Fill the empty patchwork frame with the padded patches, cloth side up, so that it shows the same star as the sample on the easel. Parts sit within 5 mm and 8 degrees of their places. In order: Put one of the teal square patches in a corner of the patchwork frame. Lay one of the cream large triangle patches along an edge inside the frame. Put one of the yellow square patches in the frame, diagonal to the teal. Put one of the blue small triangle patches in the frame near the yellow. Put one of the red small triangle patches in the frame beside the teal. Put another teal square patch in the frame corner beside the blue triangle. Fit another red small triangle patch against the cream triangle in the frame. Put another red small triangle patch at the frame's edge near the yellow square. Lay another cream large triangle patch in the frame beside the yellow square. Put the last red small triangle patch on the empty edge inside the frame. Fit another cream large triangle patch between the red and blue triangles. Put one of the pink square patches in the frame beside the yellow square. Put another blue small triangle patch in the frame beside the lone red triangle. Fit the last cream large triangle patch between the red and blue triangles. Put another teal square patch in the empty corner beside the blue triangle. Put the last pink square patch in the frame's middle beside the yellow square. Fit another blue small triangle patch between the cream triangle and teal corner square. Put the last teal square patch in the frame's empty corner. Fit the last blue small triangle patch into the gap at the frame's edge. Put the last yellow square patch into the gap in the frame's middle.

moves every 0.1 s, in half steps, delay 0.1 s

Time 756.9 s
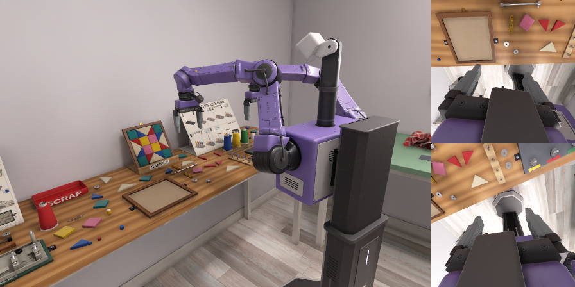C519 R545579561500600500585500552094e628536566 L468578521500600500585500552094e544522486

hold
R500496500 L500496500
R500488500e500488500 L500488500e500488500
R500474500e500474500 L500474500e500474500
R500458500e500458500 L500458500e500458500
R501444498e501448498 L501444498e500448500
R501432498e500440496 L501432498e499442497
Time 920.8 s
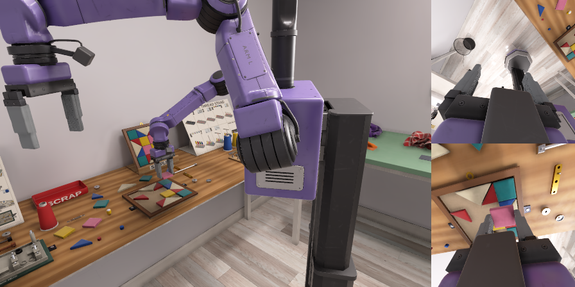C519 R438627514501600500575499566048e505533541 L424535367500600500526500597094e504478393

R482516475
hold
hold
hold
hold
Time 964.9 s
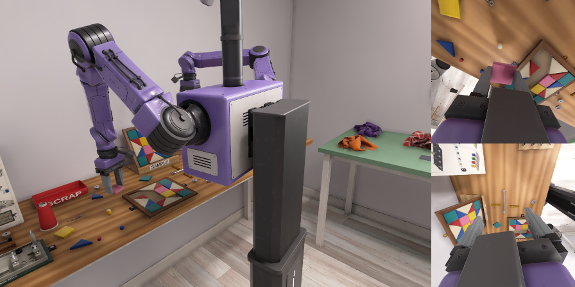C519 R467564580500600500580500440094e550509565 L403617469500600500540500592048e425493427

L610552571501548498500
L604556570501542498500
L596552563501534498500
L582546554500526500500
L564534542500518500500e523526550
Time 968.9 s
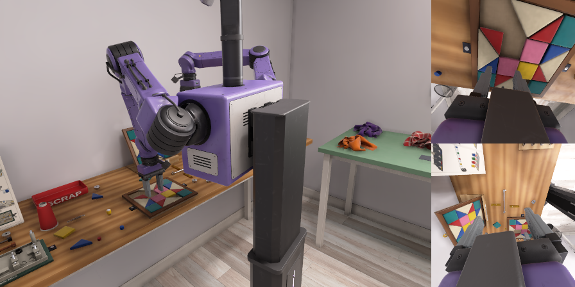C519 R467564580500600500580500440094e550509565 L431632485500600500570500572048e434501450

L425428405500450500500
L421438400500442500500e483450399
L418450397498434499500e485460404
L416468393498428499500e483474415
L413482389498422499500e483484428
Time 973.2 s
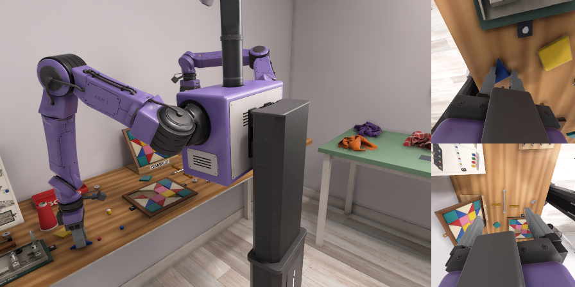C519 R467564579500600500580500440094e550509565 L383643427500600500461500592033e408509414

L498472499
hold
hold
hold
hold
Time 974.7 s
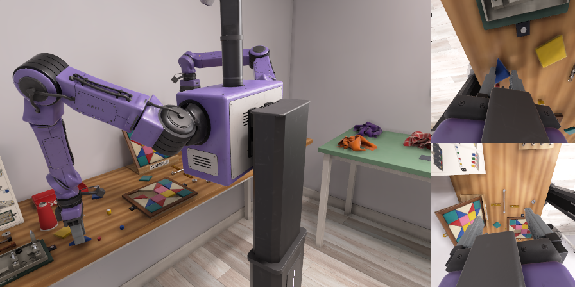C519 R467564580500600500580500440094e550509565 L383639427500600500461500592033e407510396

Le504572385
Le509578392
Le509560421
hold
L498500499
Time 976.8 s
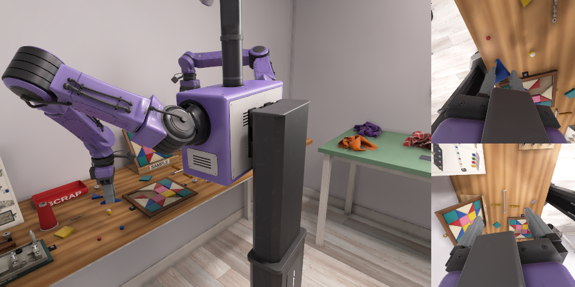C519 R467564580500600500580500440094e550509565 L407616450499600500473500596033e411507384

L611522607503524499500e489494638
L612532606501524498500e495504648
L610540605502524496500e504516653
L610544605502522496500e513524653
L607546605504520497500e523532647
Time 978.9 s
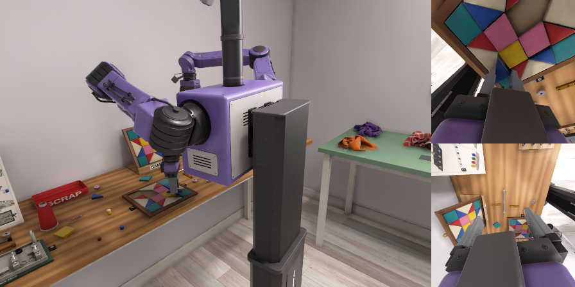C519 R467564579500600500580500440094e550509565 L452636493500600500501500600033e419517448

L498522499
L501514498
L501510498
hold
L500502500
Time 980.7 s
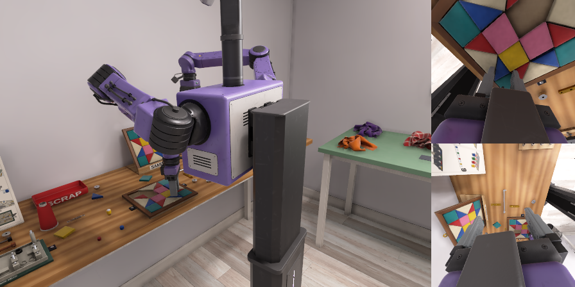C519 R467564580500600500580500440094e550509565 L451637493500600500501500600038e419519449

L414424523500478500500e471472440
L395424529500472500500e471476438
L388426530500468500500e476482442
L395432529500472500500e481486454
L408442524500478500500e484492465
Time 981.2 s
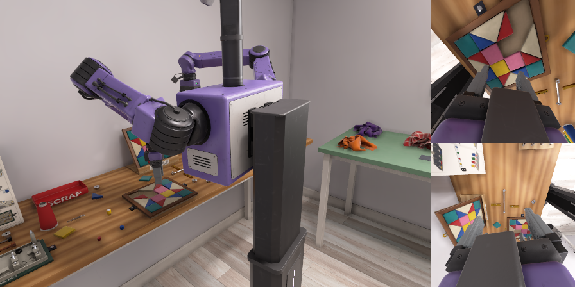C519 R467564579500600500580500440094e550509565 L433622498500600500485500599063e414513438

L438460515
hold
hold
hold
hold
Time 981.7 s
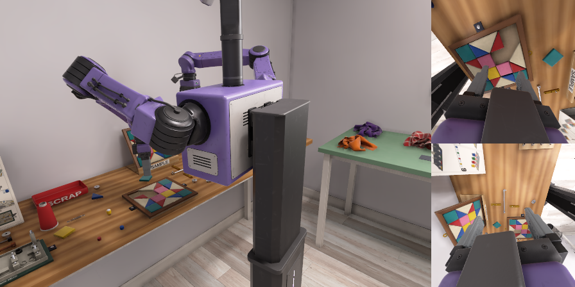C519 R467564579500600500580500440094e550509565 L424616500500600500478500597063e412512433

hold
L500500500 B500500495
B500500481
R502500501 L502500501 B500500462
R505500503 L504498505 B500500450
B500500451
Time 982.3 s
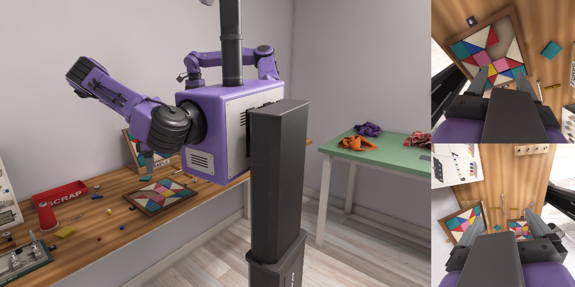C519 R476564583500600500575500434094e556509564 L427616507500600500485500599063e412512438

B500500465
L499500497 B500500484
R492498494
L492502494
hold
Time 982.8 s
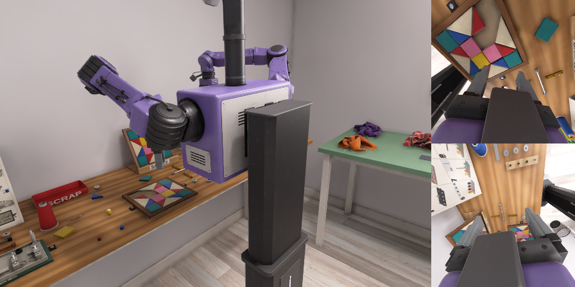C519 R489564586500600500570500428094e569509559 L434616515500600500493500600063e412512450

hold
hold
hold
hold
hold
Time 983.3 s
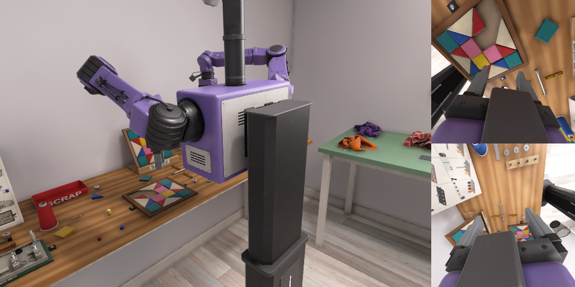C519 R489564586500600500570500428094e568509560 L434616515500600500493500600063e412512450

hold
hold
L498500504
L485500515500502500500
L465500532500504500500
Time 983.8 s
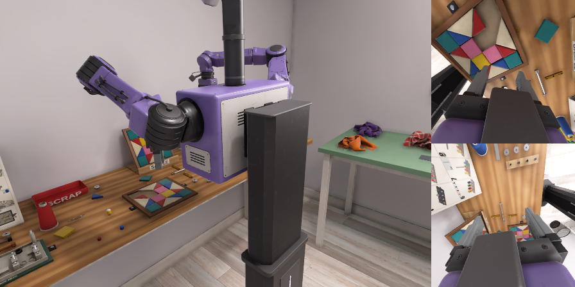C519 R489564586500600500570500428094e568509560 L434616515500600500493500600063e412512450

L445502555500510500500
L426502572500516500500e493550526
L415504585500520500500e496564534
L408506590500522500500e500572538
L412516587500520500500e509580548
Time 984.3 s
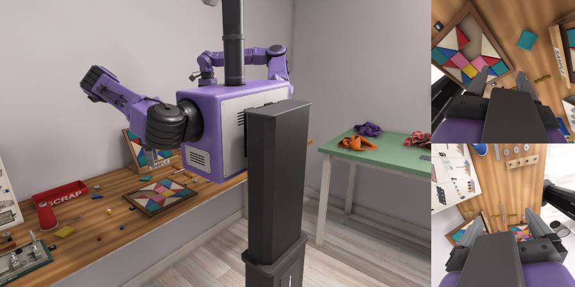C519 R489564586500600500570500428094e568509560 L422616527500600500501500600063e411519454

L418532579502518501500e516584551
L439550561502514501500e519582546
L456564540
L476562524
L487552511
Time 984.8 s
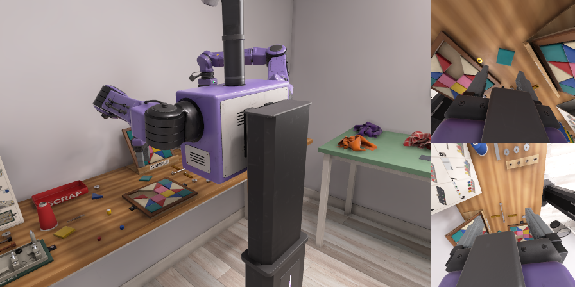C519 R489564586500600500570500428094e568509560 L409624540501600500511500599063e414535463

L495532506
hold
hold
hold
hold
L498532499500502500500
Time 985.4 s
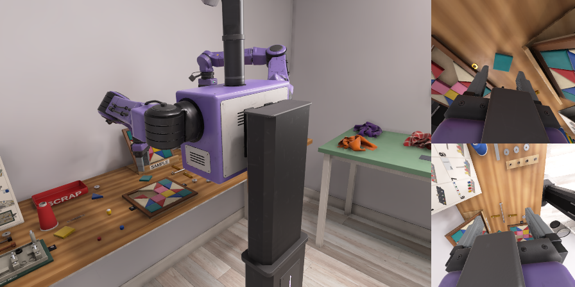C519 R489564586500600500570500428094e568509560 L408629541500600500512500599063e416540465

L499562497
L499578497
L498572499499502502500
L500552500
L500534500
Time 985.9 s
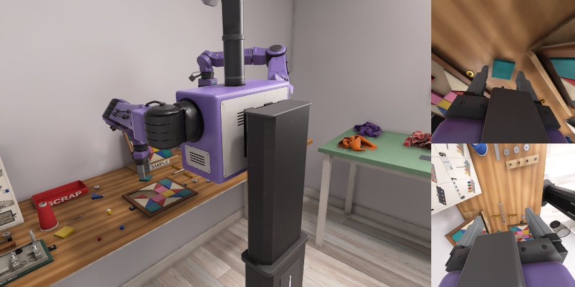C519 R489564586500600500570500428094e568509560 L407639541500600500513500599063e417546467

hold
hold
L500504500
L500502500500500500481
hold
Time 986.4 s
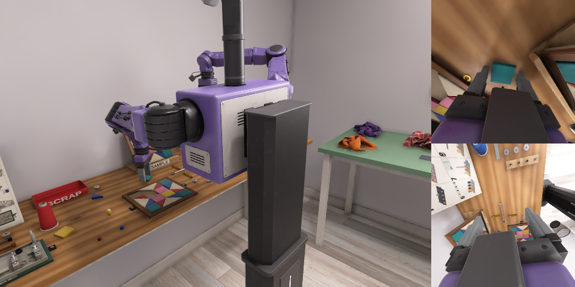C519 R489564586500600500570500428094e568509560 L407643541500600500513500599063e419549468

hold
L500498500500500500492
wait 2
L500500500
L500498500
L501486498501500498500
L501470498e486482488
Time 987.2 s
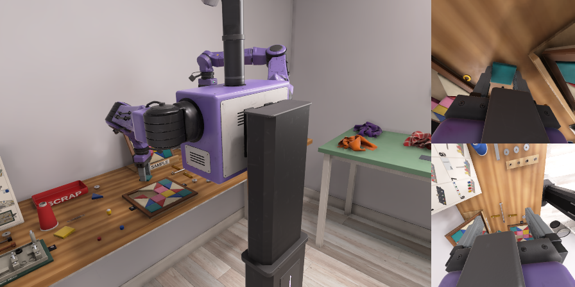C519 R489564586500600500570500428094e568509560 L407643541500600500513500599048e419549468

L499446493e476460481
L500424487e473442475
L499398479500504500500e467420463
L500382466500510500500e462408451
L499390441500524500500e453410430
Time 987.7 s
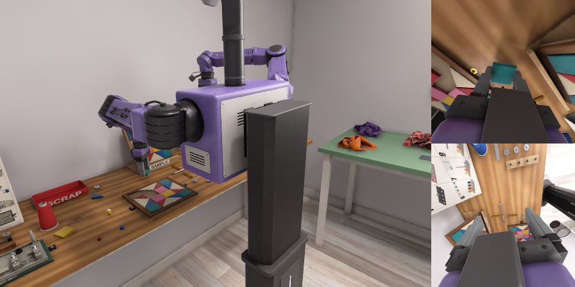C519 R489564586500600500570500428094e568509560 L407633540500600500514500599048e415541464

L499414411498538499500
L499456385498556499500
L499496368498566499500
L499532367498570499500e445494393
L501556372498566499500e451516403
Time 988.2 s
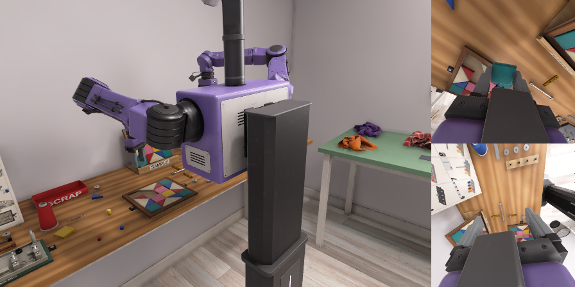C519 R489564586500600500570500428094e568509560 L407618523500600501539499592048e405526448

L502564388498556499500
L502562404498544499500
L502550427500530500500
L501536446500518500500
L501522469
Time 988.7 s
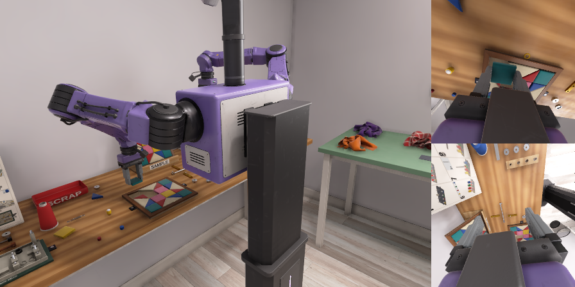C519 R489564586500600500570500428094e568509560 L407629502500600500569500572048e397529431

L500512482
hold
hold
hold
hold
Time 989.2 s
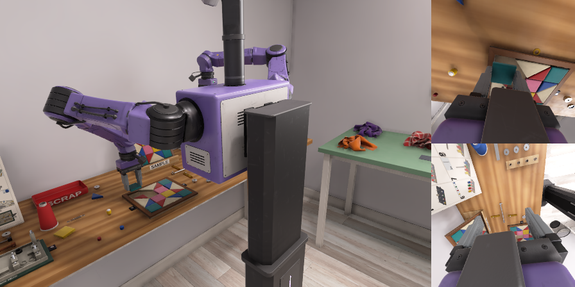C519 R489564586500600500570500428094e568509560 L407632498500600501572500570048e396530429

L501516498500502500500
L501534498
L501542498
L501538498
L500528500500500500500e500518509
L500522500e499518506
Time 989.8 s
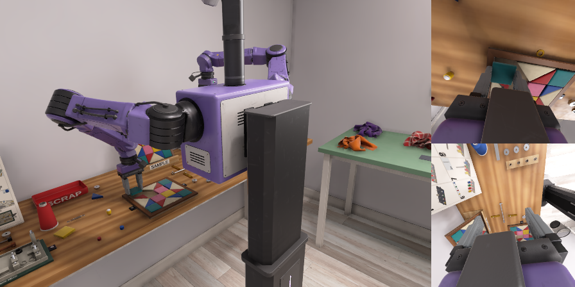C519 R489564586500600500570500428094e568509560 L407637498500600500572500569048e396533431

L500516500
L500510500
hold
hold
hold
hold
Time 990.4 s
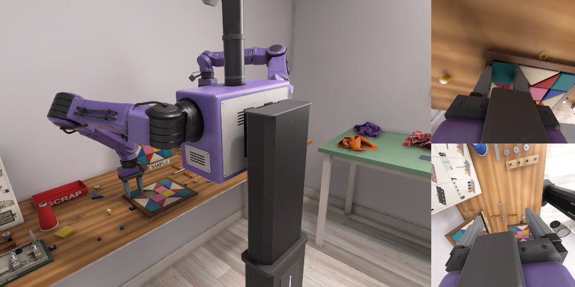C519 R489564586500600500570500428094e568509560 L407640498500600500572500569048e396535431

L499502497
L502502496
L504502497
L504502500
L504502502
L501502503
L496502503
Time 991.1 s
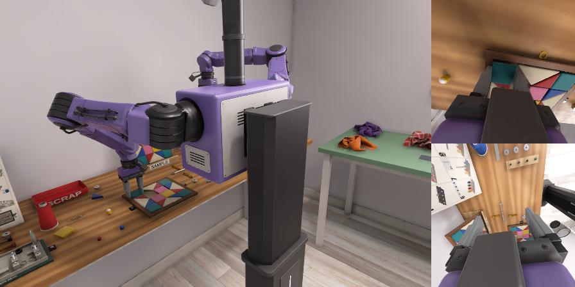C519 R489564586500600500570500428094e568509560 L407640498500600500572500569048e396535432

L496502500
L497500496
hold
L501500498
L501500498
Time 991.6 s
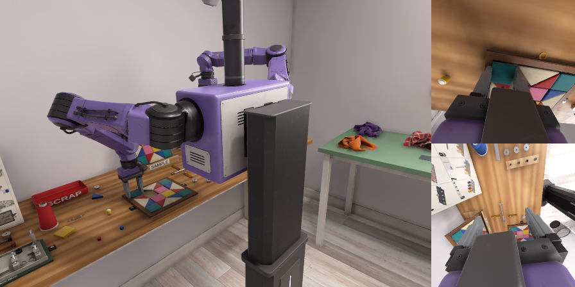C519 R489564586500600500570500428094e568509560 L407640498500600500572499569048e396535431

hold
hold
hold
L500498500500500500510
L500498500500500500504
hold
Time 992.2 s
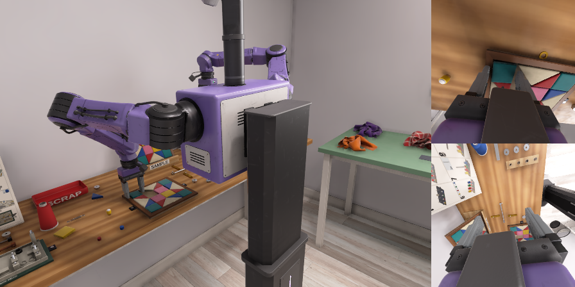C519 R489564586500600500570500428094e568509560 L407640498500600500572500569056e396535431

hold
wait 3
L500490500
L498476499
L487454500500498500500
L470436502500496500496e498476474
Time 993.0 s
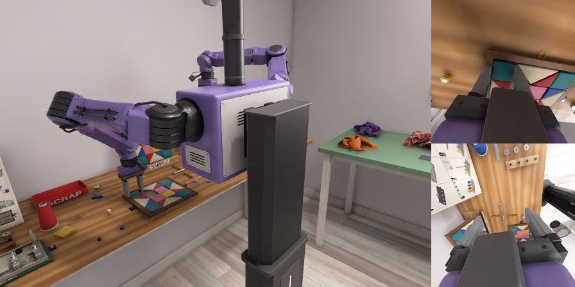C519 R489564586500600500570500428094e568509560 L407638498500600500572500569052e396534431

L444422503498490499500e497474467
L419416505500486500500e498474465
L399416504500480500500e500476470
L386422506500474500500e500482478
L377438506500470500500e499496493
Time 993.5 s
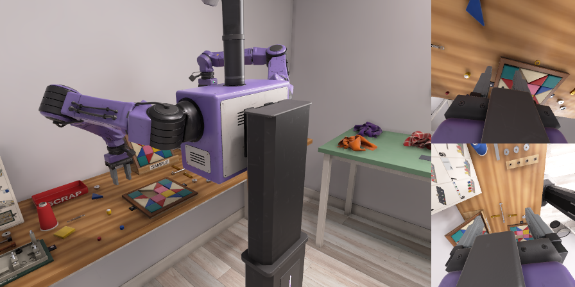C519 R489564586500600500570500428094e568509560 L394623498500600500566500575048e396529425

L370460507498468499500
L367490505499468502500
L373516506499472502500
L401544505499480502500
L431562502
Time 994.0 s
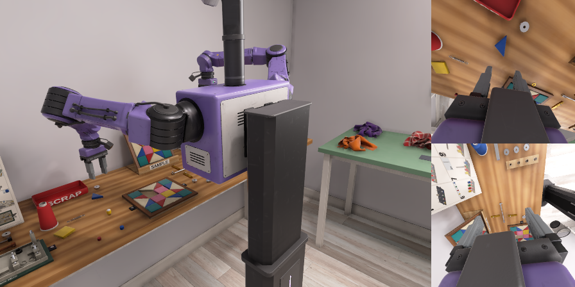C519 R489564586500600500570500428094e568509560 L369618500501600500549500587048e396530427

L461564502
L479556501
L491536500
L496520500
hold
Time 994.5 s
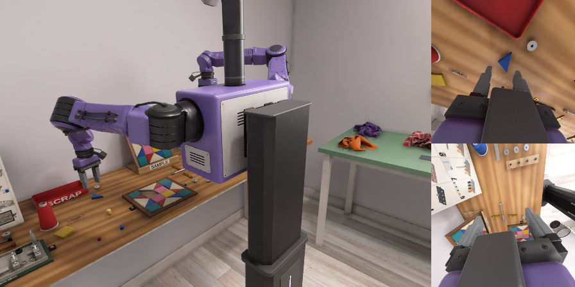C519 R489564586500600500570500428094e568509560 L362629500500600499547500588048e396538433

hold
hold
hold
L502532501502496501500e499522502
L502560501e500540509
L502576501
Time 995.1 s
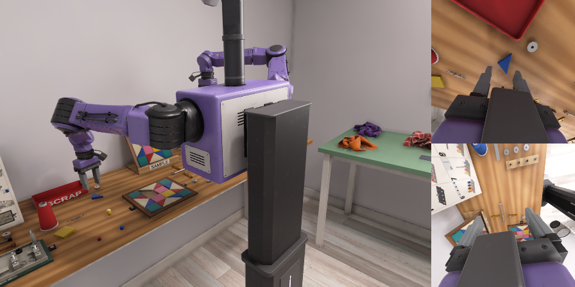C519 R489564586500600500570500428094e568509560 L362631500500600500546500589048e396539433

L499570502
L500552500500498500500
L500534500
hold
L501508498
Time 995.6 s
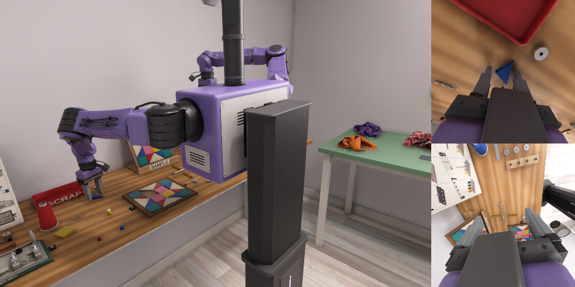C519 R489564586500600500570500428094e568509560 L362643501500600500545500589048e397546436

hold
L500502500500500500480
hold
hold
hold
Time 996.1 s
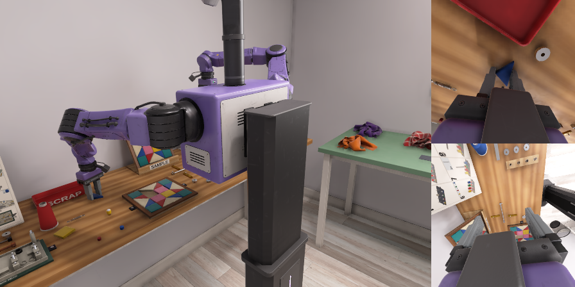C519 R489564586500600500570500428094e568509560 L362643501500600500544500590033e397547437

hold
L500500500500500500493
L500500500500500500504
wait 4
L500486500
L503470499
L507444499
L513424498
L521398499e493436465
L531384501501496498500e495430457
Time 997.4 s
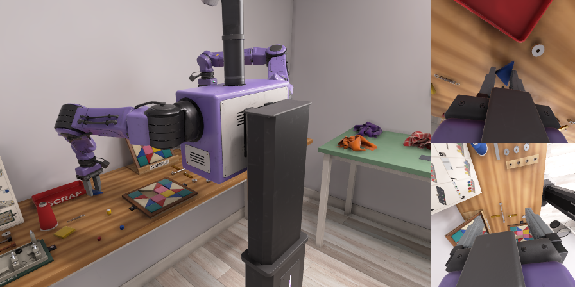C519 R489564586500600500570500428094e568509560 L362638501500600500544500590033e396542434

L557390503501490498500
L584410503501482498500
L613446504498472499500
L631478503498466499500e510448489
L639512505498462499500e511464506
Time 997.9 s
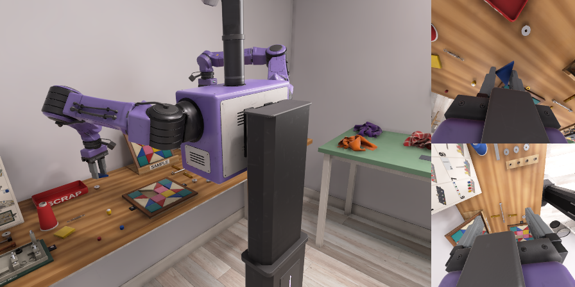C519 R489564586500600500570500428094e568509560 L372619501500600501539499592033e396528427

L638534504501460498500
L633550504501462498500
L627558503501464498500
L616556502499470497500
L600550503501476498500e516500547
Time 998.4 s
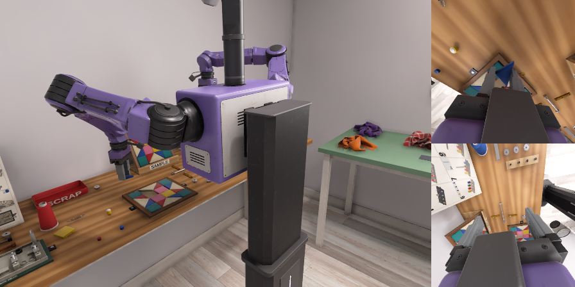C519 R489564586500600500570500428094e568509560 L400623502500600501513500599033e399522431

L576538501e511506535
L555528502500492500500
L534516500
hold
L509504500
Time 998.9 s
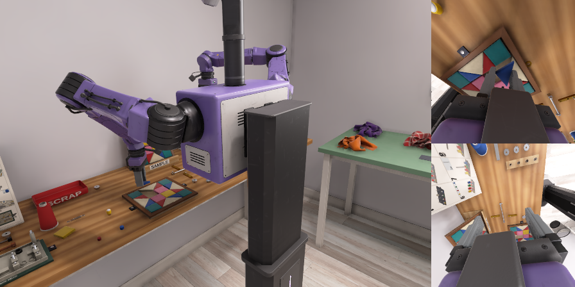C519 R489564586500600500570500428094e568509560 L415631502500600500502500600033e401522439

hold
hold
hold
hold
L500518500
L500536500
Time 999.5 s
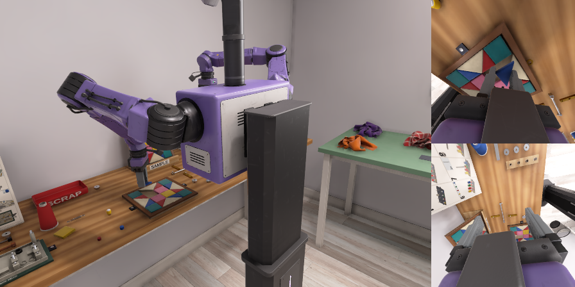C519 R489564586500600500570500428094e568509560 L416631502500600500502500600033e402523440

L500546500
L500540500
L500530500
L500522500
L500516500
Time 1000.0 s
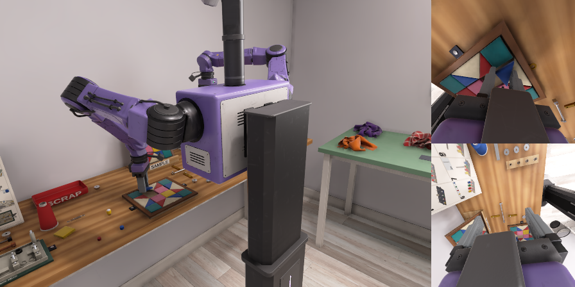C519 R489564586500600500570500428094e568509560 L416638502500600500502500600033e402526442

hold
hold
L500502500
hold
hold
hold
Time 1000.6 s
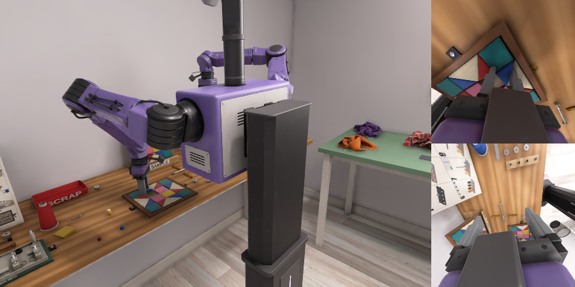C519 R489564586500600500570500428094e568509560 L416640503500600500502500600033e402527443

L500498500500500500510
L500498500500500500504
hold
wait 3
L500490500e496500491
L498476499
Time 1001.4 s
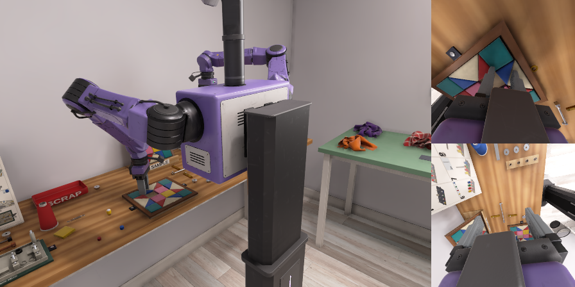C519 R489564586500600500570500428094e568509560 L416640503500600500502500600037e402527443

L490456488
L477436475500500500526
L457424453500504500500e483458419
L440418433500508500500e480462395
L426420417498512499500e480468374
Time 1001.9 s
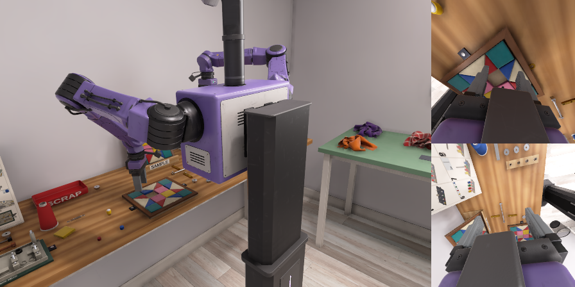C519 R489564586500600500570500428094e568509560 L413632500500600500502500600063e401522437

L419424408498514499500e486476366
L414440401498516499500e491492365
L410456397498518499500e496508365
L406476390498520499500e500524369
L404490389498522499500e505534374
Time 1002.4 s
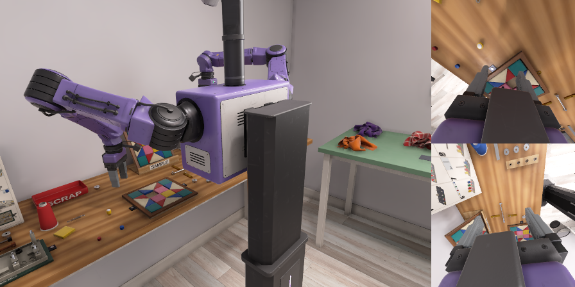C519 R489564586500600500570500428094e568509560 L398618482500600501511499599063e398518411

L401498387497524501500e510544381
L401502387497524501500
L402502386497522501500
L402504386499520502500
L402512388499518502500
